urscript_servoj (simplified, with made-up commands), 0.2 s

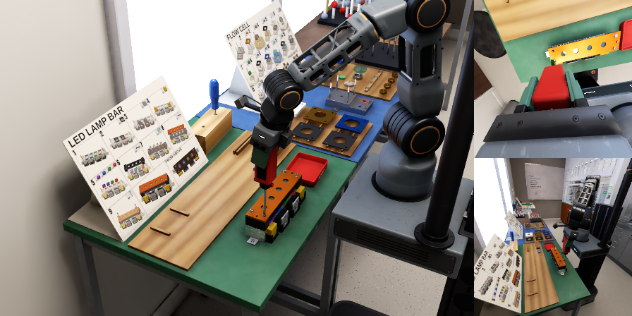R joints -44 1 123 -12 48 55, 343 235 259, 22 -1 -98, -5 -100 0, 42. Torso joints 586. Base. Camera -155 1264 1029, 40 -72 -56, -87 -48 0
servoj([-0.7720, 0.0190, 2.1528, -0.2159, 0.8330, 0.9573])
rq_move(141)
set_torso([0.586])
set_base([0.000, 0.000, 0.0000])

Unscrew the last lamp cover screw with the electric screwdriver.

servoj([-0.7699, 0.0362, 2.1638, -0.2192, 0.8097, 0.9618])
rq_move(168)
